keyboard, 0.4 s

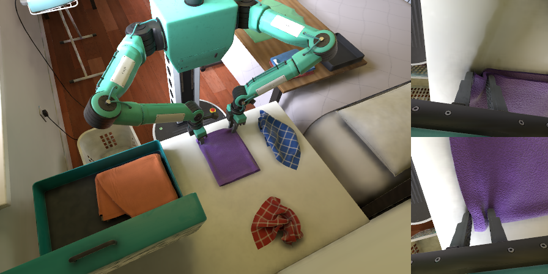R 6 1070 690, 17 99 -2, 41 -9 -91, 26. L 162 1070 757, -9 99 -15, 42 -10 -90, 22. Base. Camera 1847, 2 84 55, 100 -3 0

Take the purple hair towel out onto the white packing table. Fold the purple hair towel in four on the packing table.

R> x1 L> z3
